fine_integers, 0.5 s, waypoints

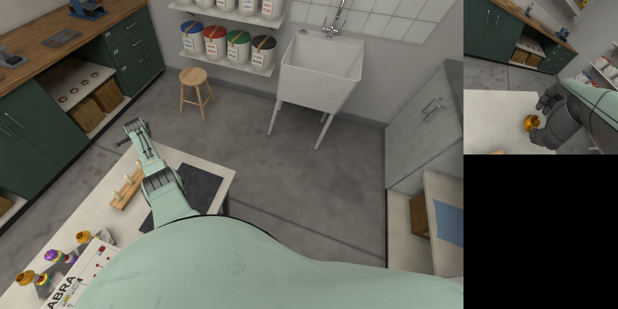R 826 188 56, 0 0 -100, 99 13 0, 42, tips 19 25 148, 31 87 150, 8 87 150, -14 48 80. Base. Camera 98 -22 878, 53 -18 -83, -32 -95 0
82612,18783,5573,-20692,-23605,68,4239,1934,2542,14839,3060,8690,15002,825,8693,14971,-1358,4846,7956,0,0,0

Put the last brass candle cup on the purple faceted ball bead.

82707,18962,3342,-20717,-23618,-10,4233,1949,2582,14838,3058,8643,15000,822,8645,14967,-1356,4845,7965,33,-6,-1
